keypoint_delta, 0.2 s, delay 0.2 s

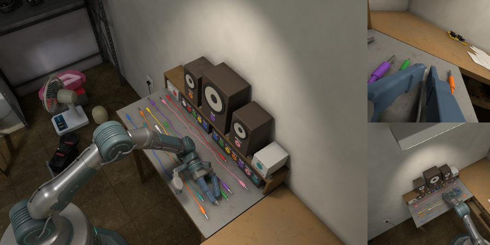R 89 1149 510, 48 37 -80, -82 -14 -56, 10. Base. Camera 1167, -2 78 62, 100 3 0

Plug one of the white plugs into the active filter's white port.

R497484500494498495510501505 B500500500
